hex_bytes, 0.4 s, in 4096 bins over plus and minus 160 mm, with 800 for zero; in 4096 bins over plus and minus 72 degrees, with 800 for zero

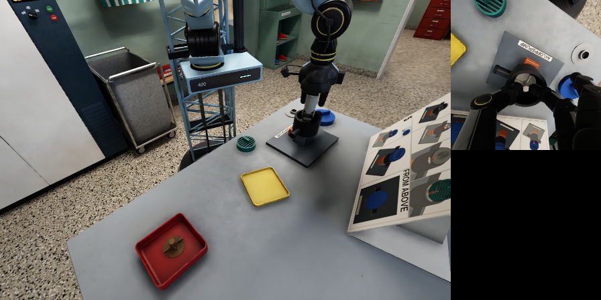R 248 387 578, 2 100 5, 42 -5 91, 10, tips 0 -18 176, 30 95 176, 0 16 178, -30 95 176. Camera 505, -4 67 74, 100 6 0

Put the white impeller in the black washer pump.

800800800800800800E588007DB80080080080080081F804800800800
